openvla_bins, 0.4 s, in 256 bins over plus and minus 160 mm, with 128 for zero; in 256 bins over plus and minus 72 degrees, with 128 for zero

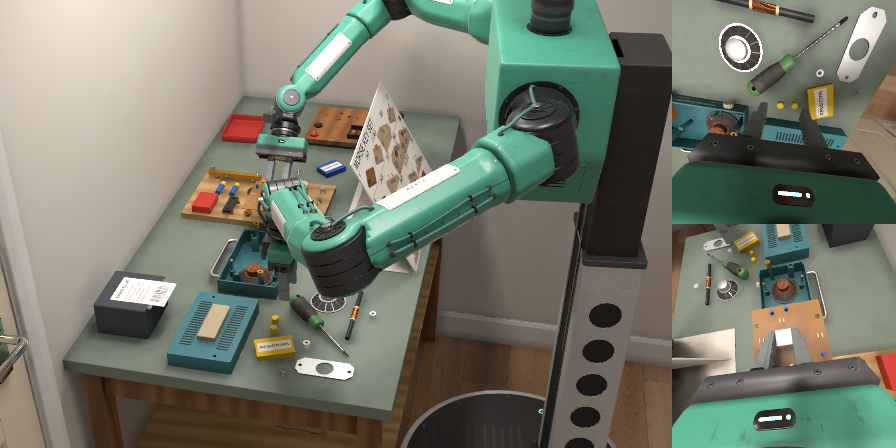R -137 -79 2135, -14 97 -18, -98 -11 17, 23. L -97 124 1884, 0 84 55, -20 54 -82, 48. Base. Camera 1245, 0 -83 -55

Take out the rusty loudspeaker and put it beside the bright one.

128 128 128 128 128 128 0 93 93 181 128 128 128 111 128 128 128
